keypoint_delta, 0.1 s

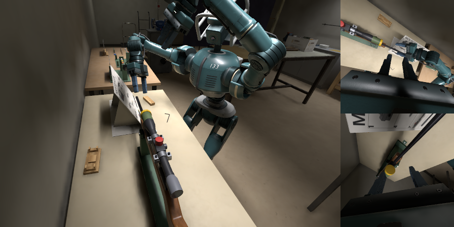R -118 352 720, 19 82 -54, 43 43 80, 64. L -19 120 650, -51 86 9, -45 -35 82, 30. Base. Camera 629, 4 55 83, 100 -7 0

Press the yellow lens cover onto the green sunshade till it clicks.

R505498513501493494479506496 L500500500 B500500500
